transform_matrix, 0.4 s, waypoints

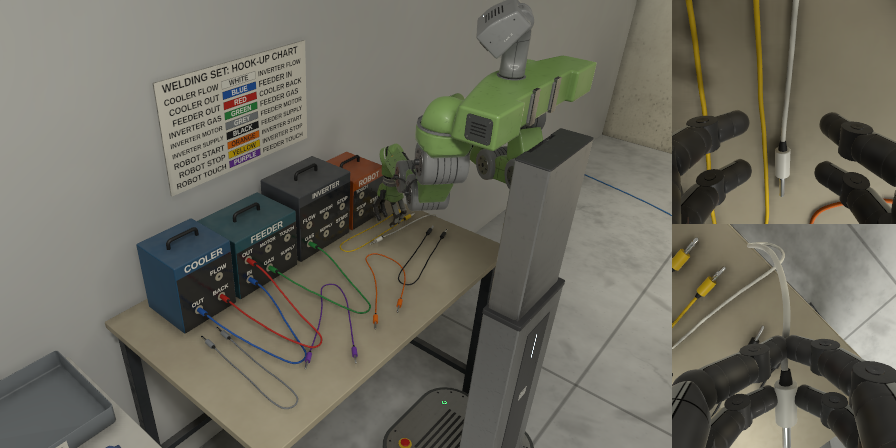R 404 -387 223, 0 0 -100, -69 -72 0, 0, tips 18 -3 146, 18 7 147, -18 13 145, -18 -11 145. L 499 -178 75, 0 0 -100, -100 5 0, 44, tips 18 30 147, 18 -30 147, -18 -30 147, -18 30 147. Base. Camera -601 1341 1227, 56 -63 -53, -74 -67 1
right matrix: 0.720 -0.694 -0.001 0.404 -0.694 -0.720 -0.003 -0.387 0.001 0.003 -1.000 0.223; gripper: 0.000; thumb: 0.018 -0.003 0.146; index: 0.018 0.007 0.147; middle: -0.018 0.013 0.145; ring: -0.018 -0.011 0.145
left matrix: -0.053 -0.999 0.000 0.499 -0.999 0.053 -0.003 -0.178 0.003 0.000 -1.000 0.075; gripper: 0.044; thumb: 0.018 0.030 0.147; index: 0.018 -0.030 0.147; middle: -0.018 -0.030 0.147; ring: -0.018 0.030 0.147
base: 0.000 0.000 0.000

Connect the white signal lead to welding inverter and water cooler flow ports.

right matrix: 0.720 -0.694 -0.002 0.404 -0.694 -0.720 -0.004 -0.389 0.001 0.004 -1.000 0.223; thumb: 0.018 0.024 0.128; index: 0.018 -0.033 0.117; middle: -0.018 -0.023 0.123; ring: -0.018 0.025 0.122
left matrix: -0.053 -0.999 0.000 0.500 -0.999 0.053 -0.003 -0.175 0.003 0.000 -1.000 0.071; gripper: 0.039; thumb: 0.018 0.025 0.147; index: 0.018 -0.025 0.147; middle: -0.018 -0.025 0.147; ring: -0.018 0.025 0.147
